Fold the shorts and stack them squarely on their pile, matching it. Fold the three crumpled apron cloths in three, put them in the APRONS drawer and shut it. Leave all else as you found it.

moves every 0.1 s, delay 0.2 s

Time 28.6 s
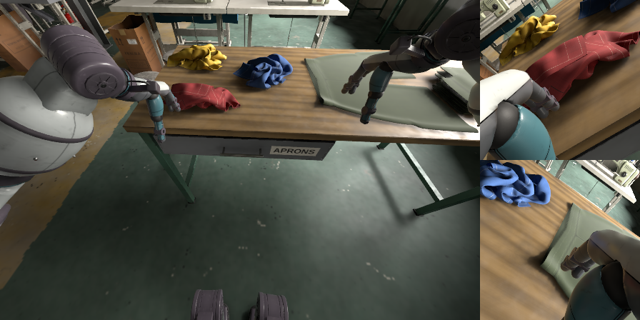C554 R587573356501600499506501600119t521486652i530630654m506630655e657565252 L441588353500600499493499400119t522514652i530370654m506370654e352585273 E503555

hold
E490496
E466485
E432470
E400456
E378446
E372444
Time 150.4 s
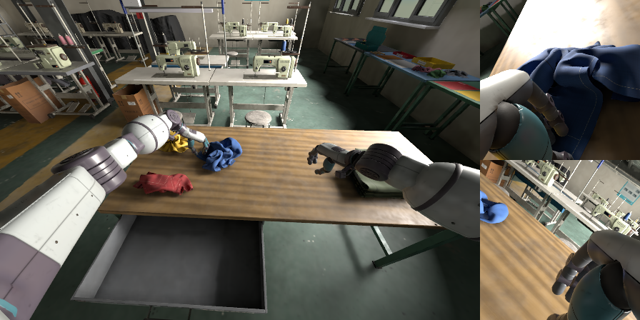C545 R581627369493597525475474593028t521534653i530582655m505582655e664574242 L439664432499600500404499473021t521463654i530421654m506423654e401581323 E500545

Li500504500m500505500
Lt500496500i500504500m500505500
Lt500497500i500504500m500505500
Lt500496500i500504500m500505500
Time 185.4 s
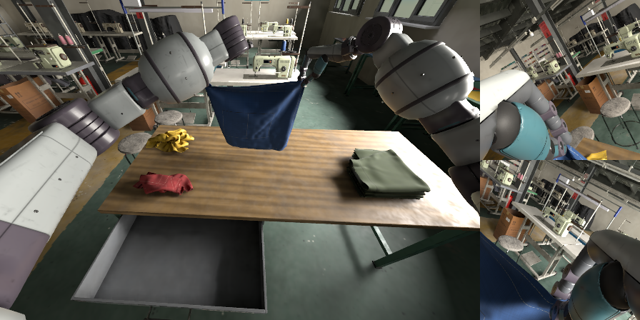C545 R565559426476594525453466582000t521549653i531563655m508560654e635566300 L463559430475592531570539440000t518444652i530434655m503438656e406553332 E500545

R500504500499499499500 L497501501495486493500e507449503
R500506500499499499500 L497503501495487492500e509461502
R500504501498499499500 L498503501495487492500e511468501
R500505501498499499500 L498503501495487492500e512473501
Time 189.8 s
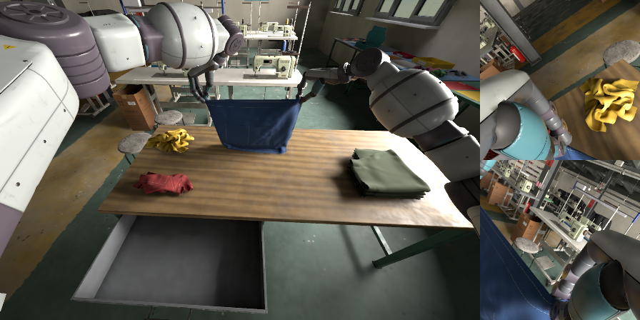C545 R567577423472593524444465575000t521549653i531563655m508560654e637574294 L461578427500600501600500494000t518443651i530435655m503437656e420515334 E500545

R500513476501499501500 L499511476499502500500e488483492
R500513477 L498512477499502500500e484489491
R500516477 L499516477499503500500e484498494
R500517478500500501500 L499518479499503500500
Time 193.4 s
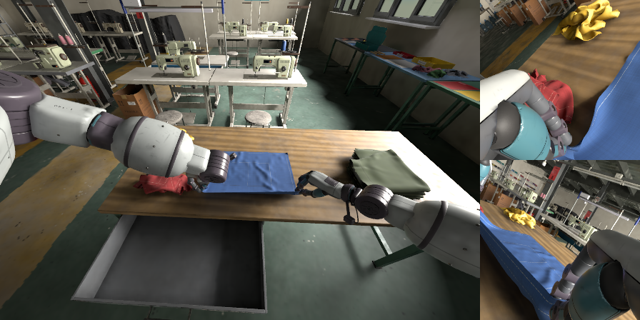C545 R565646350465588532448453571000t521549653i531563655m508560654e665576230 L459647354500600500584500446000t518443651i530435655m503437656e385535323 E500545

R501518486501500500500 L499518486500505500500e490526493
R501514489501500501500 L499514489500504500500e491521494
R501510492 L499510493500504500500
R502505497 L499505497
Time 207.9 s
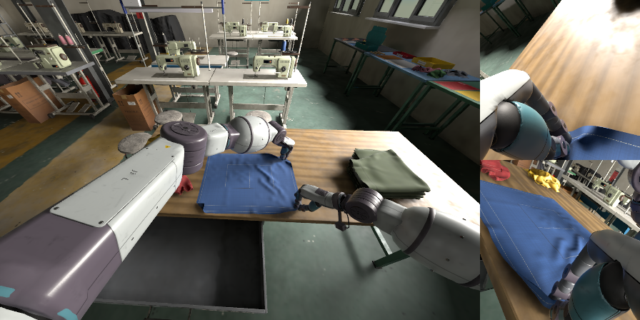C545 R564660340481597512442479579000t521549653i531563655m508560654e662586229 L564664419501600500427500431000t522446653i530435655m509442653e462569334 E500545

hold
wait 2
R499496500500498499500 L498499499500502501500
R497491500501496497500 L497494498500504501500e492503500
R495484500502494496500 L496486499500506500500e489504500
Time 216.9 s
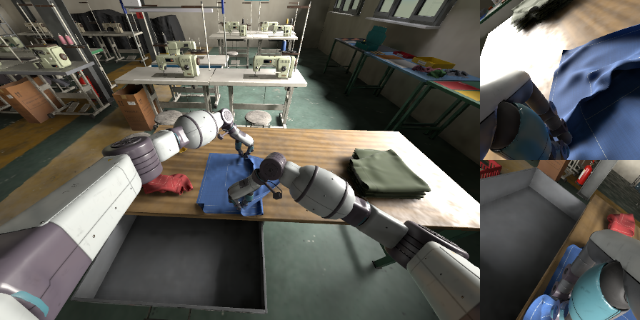C545 R499657339499600500400499495000t520550653i531562655m508561654e618615282 L506660419499600500400499503000t521449652i531435655m506437654e426578331 E500545

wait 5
R503496500500502500500 L500495500500499500500t500499500i500501500m500499500
R506491500500505500500 L500490499500498500500t500506501i500494501m499492501
R509486499501508500500 L501483499500497500500t500518501i500480502m499487500e488490501
R511483498501511501500 L502481498500496499500t500522501i500478500m500484500e487488501
R516481498501513501500 L504478498500495499500t500517500m500484500
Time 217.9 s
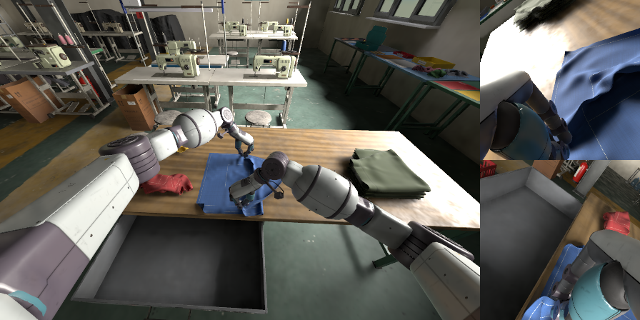C545 R501654339499600500400499500000t520550653i531562655m508561654e620615282 L506657419499600500400499502000t520452653i531432655m506432654e425577331 E500545

R519480499500514501500 L506479498500494499500i499494499m500488501
R523484499500514501500 L511481497500493500500i499498499m500493500
R527486499501513502500 L514483497500491500500t501501500
R531489498501512502500 L519485497500490500500i500501500
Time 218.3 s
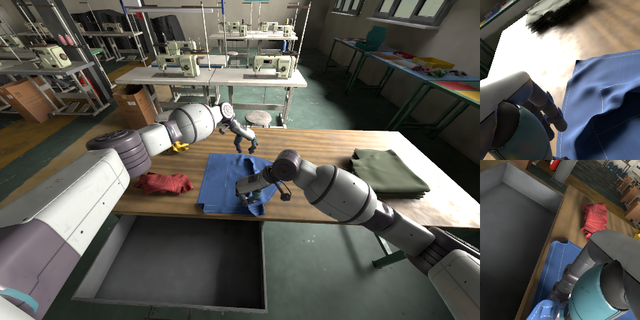C545 R509646339497600501402497521000t520550653i531562655m508561654e629611275 L509648418500600500400500492038t520472653i530412655m506413655e419572332 E500545

R534491498500511501500 L523490495500490500500t501499500i500501500
R537494499500511501500 L526492495500490500500e502490503
R538496499501512501500 L527493496501490500500e504489504
R539499498501512502500 L527494496501490500500e506490504
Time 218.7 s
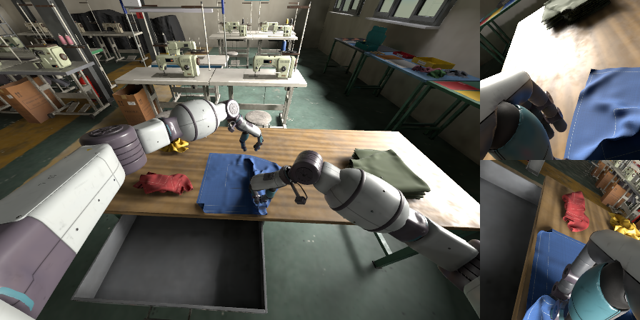C545 R522642338495600502407495536000t521550653i531562655m508560654e640605264 L518642417500600500402500478038t521471653i530413655m506412654e418568332 E500545

R539500498501512502500 L527495496500490499500e509492504
R539501499501512501500 L527496497500490499500
R538503499501512501500 L526498497500490500500
R537506500501511501500 L526499496501490500500
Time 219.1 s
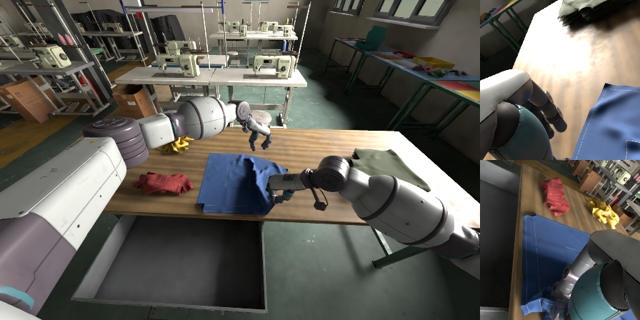C545 R536642337494600504414492550000t521550653i531562655m508560654e649599254 L527640415500600500406500466038t521471653i530413655m506412654e421565334 E500545

R535508500501511501500 L525499497501490500500
R533511499501512501500 L526501496501490500500e515491504
R531514499501512501500 L526503495501491500500e517491504
R528519499501511501500 L525503495501491500500e517493504
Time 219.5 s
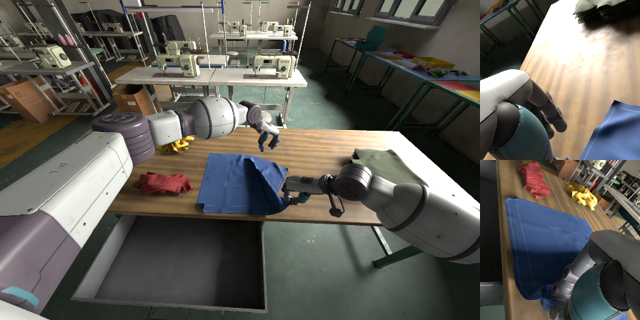C545 R551644337493600506423491563000t521550653i531562655m508560654e658589242 L538640414500600499412500453038t521471653i530413655m506412654e426562335 E500545

R525522499502509501500 L525504495500492500500e518497503
R520524499502508501500 L523506495500494500500e517499502
R516522500502506501500 L521505495501495500500e515499502
R512519500501505501500 L516504496501496500500e511499501
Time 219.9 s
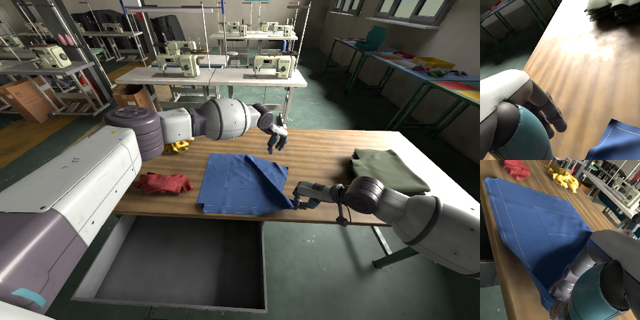C545 R563652337493599509433488573000t521550653i531562655m508560654e662583233 L549641411500600499418499443038t521471653i530413655m506412654e434560337 E500545

R509514499 L512504496500497500500e509500500
R505507500501502500500
hold
R500501500500501500500
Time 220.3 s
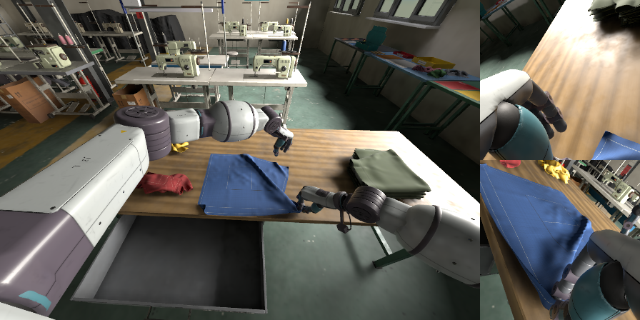C545 R567659337492599511437486577000t522550653i531562655m508560654e663582229 L555643409500600499421499438038t521471653i530413655m506412654e439559337 E500545

hold
hold
hold
L502508491501504500500i500501500
L504516483501507500500t500496500i500503500m500501500
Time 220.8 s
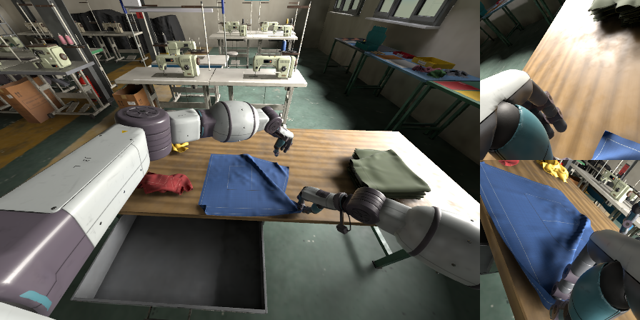C545 R567659337492599511438486577000t522549653i531562655m508560654e663583228 L555643409500600499421500438038t521471653i530413655m506412654e440559337 E500545

L504522478500509500500t500499500i500501500
L504520479500510500500t500498500i500502500
L504520479500510500500t500501500i500499500
L504520480500509500500t500501500e498511497
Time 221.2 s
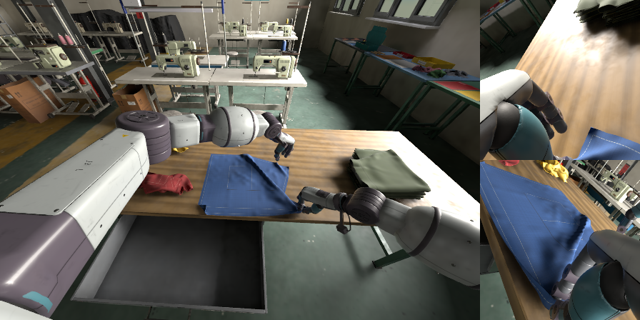C545 R567659337492599511438486577000t522549653i531562655m508560654e663583228 L556648404500600501417500445034t522469653i530415655m506413654e438563337 E500545

L502512487e499505499
L501504495499502499500i500499500e500501500
Le500501500
L500501500
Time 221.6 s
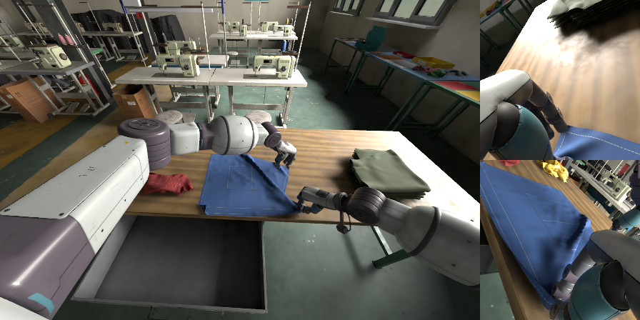C545 R567659337492599511438486577000t522549653i531562655m508560654e663583228 L558655396500600501411501455035t521470653i530414655m506413654e437567336 E500545

hold
L500505500
L500509500500500501500
L500512500
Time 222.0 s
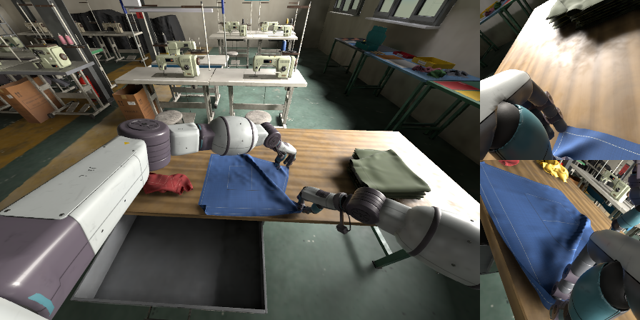C545 R567659337492599511438486577000t522549653i531562655m508560654e663583228 L558656396501600500410501455036t521470653i530414655m506413654e437567335 E500545

R500500500 L501511500
L500511501
L500511500
L499509500
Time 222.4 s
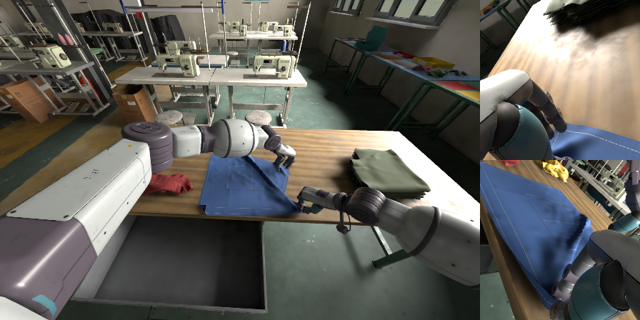C545 R567659337492599511438486577000t522549653i531562655m508560654e663583228 L558660396500600500410500455036t521470653i530414655m506413654e438570335 E500545

L500506500
L500504500
L500505500
hold
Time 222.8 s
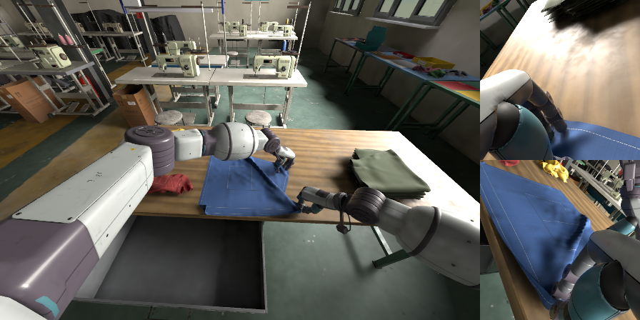C545 R567659337492599511438486577000t522549653i531562655m508560654e663583229 L558663396500600500410500455036t521470653i530414654m506413654e439572335 E500545

L499504500499500501500
hold
hold
hold
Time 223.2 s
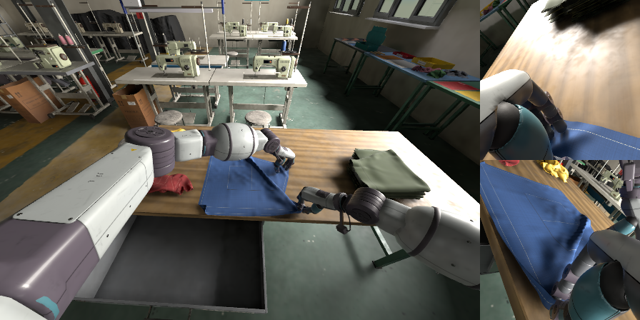C545 R567659337492599511438486577000t522549653i531562655m508560654e663583229 L558663396500600500411500455035t521470653i530414654m506414654e439572335 E500545

Li500499501
hold
L499503500
Li500498500
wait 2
Lt500497500i500504500m500503500
Lt500496500m500504500
Li500504500m500505500
Lt500497500i500505500m500505500
Lt500497500m500504500
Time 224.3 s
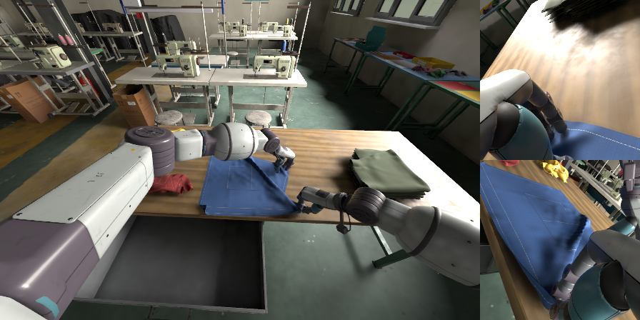C545 R567659337492599511438486577000t522549653i531562655m508560654e663583229 L558663396500600500410500455031t522468653i530416654m506416654e439572335 E500545

Lt500497500i500504500m500505500
Lt500497500i500505500m500505500
Lt500497500m500505500
Lt500497500i500505500m500505500
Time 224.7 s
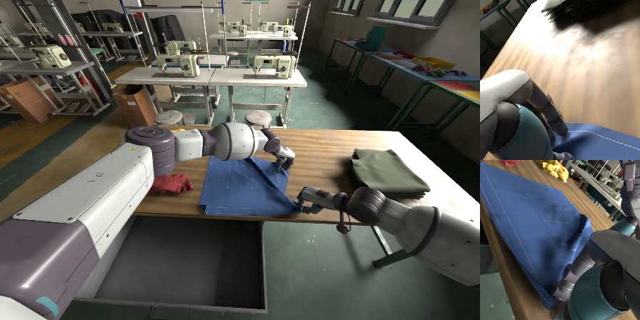C545 R567659337492599511438486577000t522549653i531562655m508560654e663583229 L558663396500600500410500455023t522464653i529420654m506421654e439572335 E500545

L499504500t500496500i500505500m500505500
Li500505500m500505500
Lt499496500i500505500m500505500
Lt499496500i501505500m500505500
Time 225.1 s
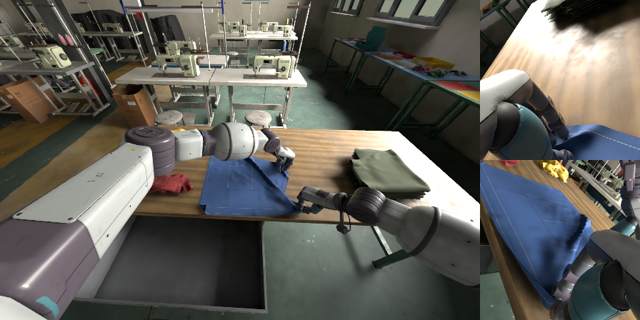C545 R567659337492599511438486577000t522549653i531562655m508560654e663583229 L558663396500600500411500455013t522460653i529426655m506428654e439572335 E500545

Lt500496500i501505500m500505500
Lt500496500i500505500m500505500
Lt500496500i500505500m500505500
Lt500495500i500505500m500504500
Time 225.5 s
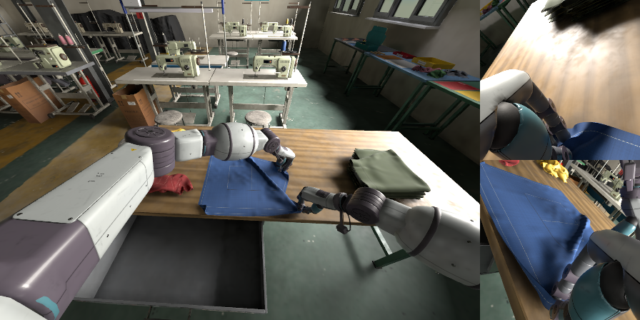C545 R567659337492599511438486577000t522549653i531562655m508560654e663583229 L558663396500600500411500455002t521456653i530432654m506434655e439572335 E500545

Lt500494500i500505500
L499505500t501491497i500505498m500504498
Lt502476492i499515494m501509496
L499504500t504462484i498524489m501513493
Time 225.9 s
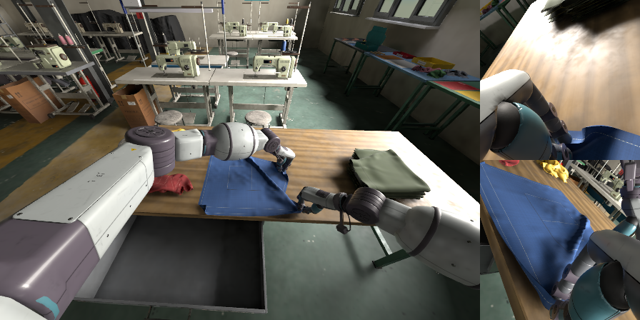C545 R567659337492599511438486577000t522549653i531562655m508560654e663583229 L558663396500600500410500455000t521455654i530436655m506437655e439572335 E500545

Lt505458481i498525488m501514492
hold
hold
hold
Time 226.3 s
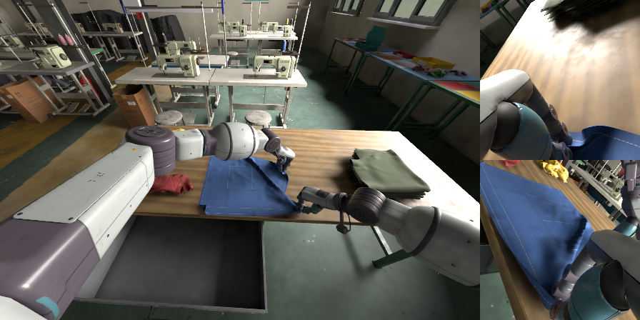C545 R567659337492599511438486577000t522549653i531562655m508560654e663583229 L558663396499600500410499455000t522455654i530438655m504439654e440572335 E500545

hold
L499504500
hold
hold
L500505500
hold
L499504500
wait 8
L501496501
L501492502
L502487503
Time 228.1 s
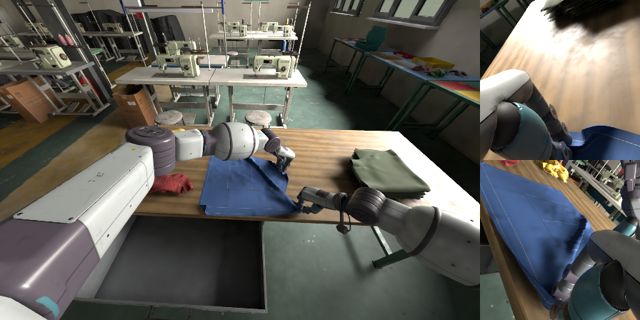C545 R567659337492599511438486577000t522549653i531562655m508560654e663583229 L558663396499600500410499455000t522454654i530438655m503440654e440572335 E500545

L502487503500501499500
L501490502
hold
hold
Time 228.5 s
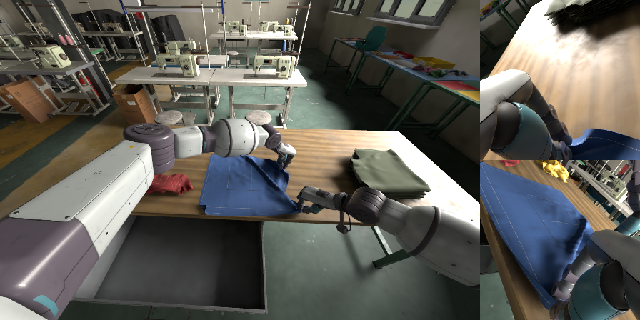C545 R567659337492599511438486577000t522549653i531562655m508560654e663583229 L558658397500600500410500456000t522454654i530438655m503440654e439570335 E500545

hold
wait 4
L503499503500498500500
R501500500499500500500 L506498507500497500500
R502500500498501499500 L509496512501495500500
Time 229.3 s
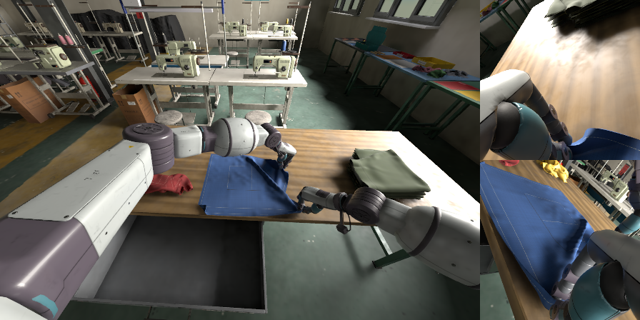C545 R567659337492599511438486577000t522549653i531562655m508560654e663583229 L558658397500600500410500456000t522454654i530438655m503440654e439570335 E500545

R503500501497501499500 L511496516501494500500
R502500501497500499500 L512496518501493500500e521495502
R502500501498500498500 L512498519500492500500e523496501
R503500501499500499500 L511500519500492500500e523499500
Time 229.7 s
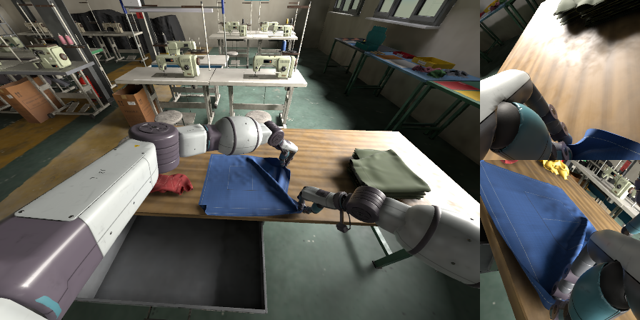C545 R568659337493599509439489578000t522550653i531562655m508560654e663583229 L562656402500600500413500451000t522454654i530438655m503440654e444570335 E500545

R503500501499499500500 L511503519501493500500e524502499
R503499502500498500500 L510505519501493500500
R502500502500498500500 L510507518501493500500e524510495
R502500502 L508508514501495500500e519513494
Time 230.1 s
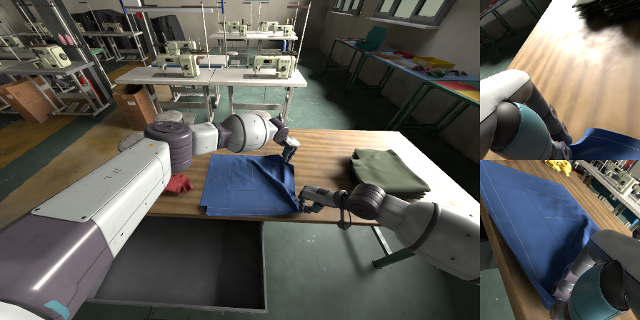C545 R569659337494600507438491578000t522550653i531562655m508560654e663582230 L566656410500600499419500442000t522454654i530438655m503440654e454569335 E500545

L505507509501497500500e513512495
L502503505501498500500
R500500500
L500500500501500500500
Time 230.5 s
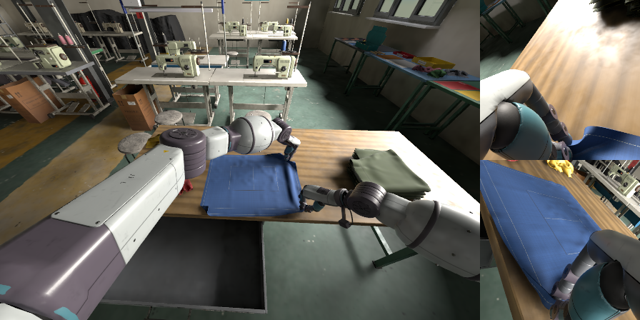C545 R570659338494600507436491577000t522550653i531562655m508560654e663582231 L569659415500600500423500436000t522454654i530438655m503440654e462573333 E500545

hold
R500500500500499500500
hold
hold
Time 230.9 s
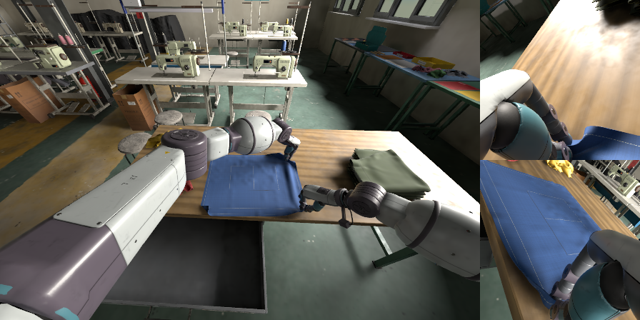C545 R570659338494600507436491577000t522550653i531562655m508560654e663582231 L569659416500600500424500435000t522454654i530438655m503440654e462574333 E500545

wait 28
R499496500500498500500 L499496500500502500500
R498490499499495500500 L498491500500504500500
R496484500499493499500 L496485500500506500500
R493480500499491499500 L494483500500507500500
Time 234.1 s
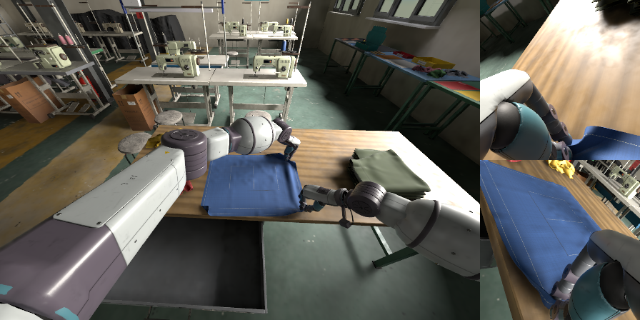C545 R569658338494600507434491575000t522550653i531562655m508560654e663580232 L569658416500600500423500437000t522454654i530438655m503440654e461573333 E500545

R489478500499489499500 L490480500500509500500
R485478500499488500500 L487479500499509500500
R480480500499488500500 L484480500499509500500m504512494
R478482500499489499500 L480483500499509500500
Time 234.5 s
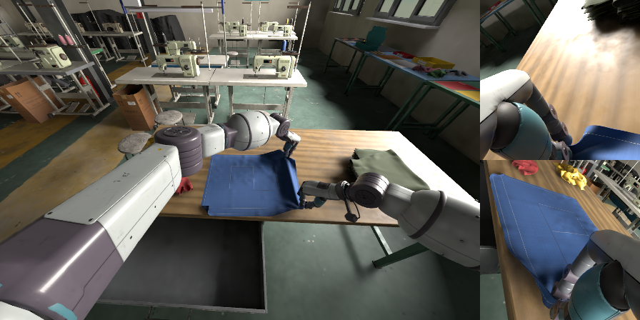C545 R567651338495600505426493567000t521550653i531562655m508560654e663579234 L567652416500600501417500444000t522454654i530438655m503440654e458572334 E500545

R475484500499489499500 L478486500500509500500
R473486500499489500500 L475488501500509500500m497513493e478495502
R472489500499490500500 L475490500499508500500
R472491500499490499500 L474491501499508500500
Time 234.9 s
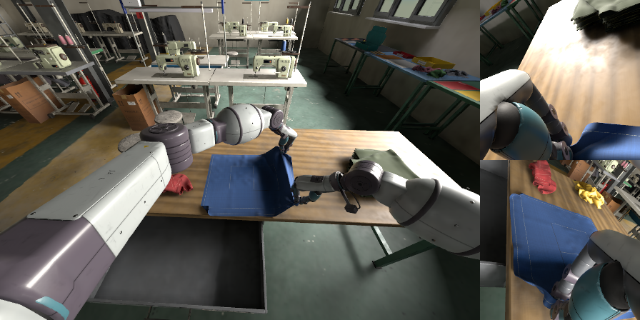C545 R558643338495600504416494554000t521550653i531562655m508560654e660583241 L560645416500600501411500455000t523454654i530438655m511439655e450570335 E500545

R471493500499490499500 L475494500499508500500
R470495500499490499500 L475496500499507500500
R471497500499491499500 L474498501499507500500
R471499500499491499500 L474500501499508500500
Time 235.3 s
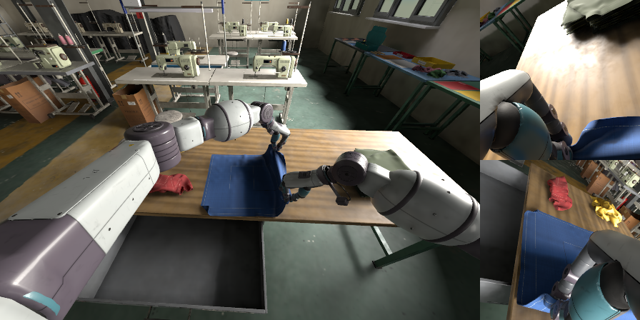C545 R547639338495600502409495541000t521550653i531562655m508560654e655591250 L550641416500600501406500466000t522454654i530438655m511439655e441569335 E500545

R471501500499491499500 L474501501500508500500e485502498
R471503500500490500500 L474503501500507500500e486502498
R471505500500490500500 L474505502500507500500e487503498
R471506500500491499500 L474507501499508500500
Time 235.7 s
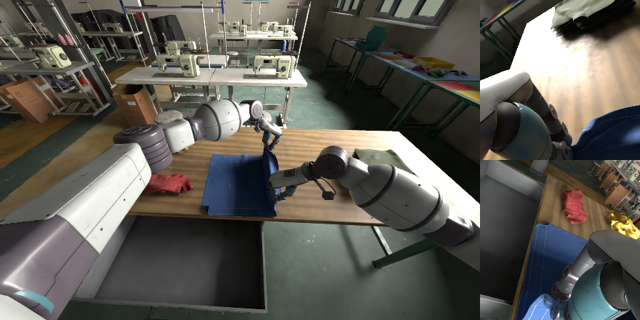C545 R533639338497600501404497528000t520550653i531562655m508561654e645600262 L538641416500600501403501477000t522454654i530438655m511439655e433571334 E500545

R471509500499491499500 L475510501499508500500
R473510501500490499500 L475511502499508500500
R474513500500489499500 L476513501500508500500
R475515501500489499500 L478514501500508501500
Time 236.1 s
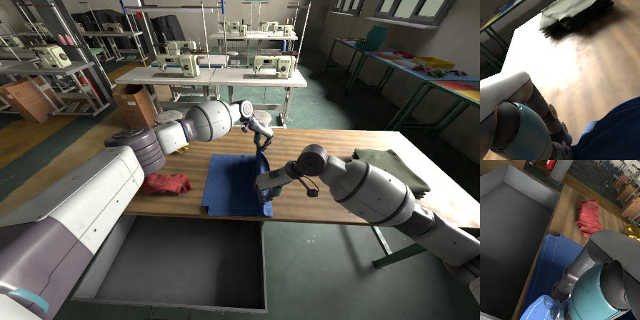C545 R523641338497600500401497516000t520550653i531562655m508561654e638605269 L529644416501600501401501486000t522454654i530438655m511439655e429573333 E500545

R476518500499489500500 L479518501500508501500
R479520500500490500500 L483520501499508500500
R485520501500493499500 L486520501499506500500
R489519500 L491519500
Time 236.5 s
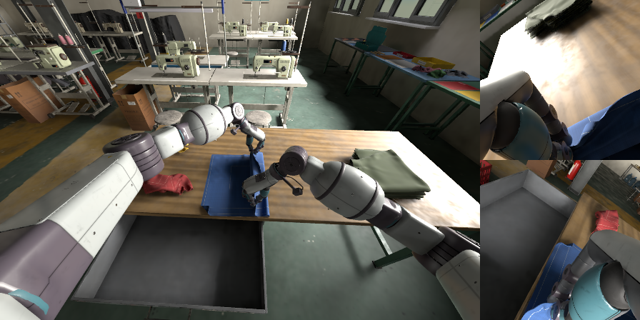C545 R511649338498600499400498499000t520550653i531562655m508561654e626612278 L519651417500600501400500499000t522454654i530438655m511439655e428578332 E500545

R492516500 L494516500e502504499
R495512500501499500500 L496512500501501501500
R498506500
L499503500
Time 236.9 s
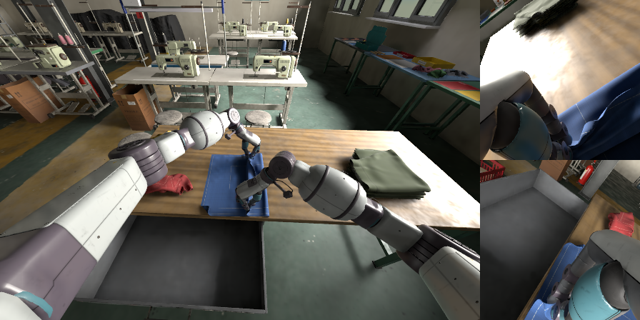C545 R507656338499600499400499494000t520550653i531561655m508561654e623614279 L515658417501600500400501502000t522454654i530438655m511439655e429580331 E500545

R500500499500500500500
hold
hold
hold
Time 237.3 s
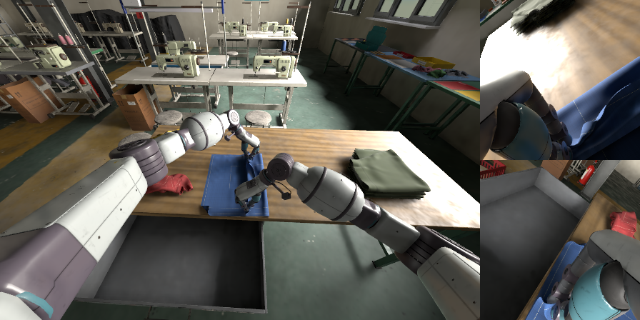C545 R506657339500600500400499494000t520550653i531562655m508561654e622615279 L514659417500600501400500503000t522454654i530438655m511439655e430580331 E500545

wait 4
R506496500 L505497500
R512492500 L510494500
R519488500500501500500 L516490500
R523487500 L519489499500499500500
R525485500500501500500e521484493 L521488499
